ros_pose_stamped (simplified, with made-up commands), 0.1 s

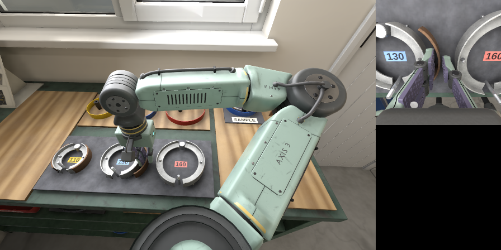R 491 144 48, 0 0 -100, -1 -100 0, 13. Base. Camera 235 3 491, 67 3 -74, 4 -100 0
pose: {position: {x: 0.4910, y: 0.1435, z: 0.0477}, orientation: {x: 1.000, y: -0.006, z: -0.001, w: 0.002}}
gripper: {position: 0.0131}
base: {forward: 0.0000, left: 0.0000, turn_left: 0.000}

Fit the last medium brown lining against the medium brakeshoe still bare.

pose: {position: {x: 0.4910, y: 0.1455, z: 0.0613}, orientation: {x: 1.000, y: -0.006, z: -0.001, w: 0.002}}
gripper: {position: 0.0421}
base: {forward: 0.0000, left: -0.0002, turn_left: 0.000}
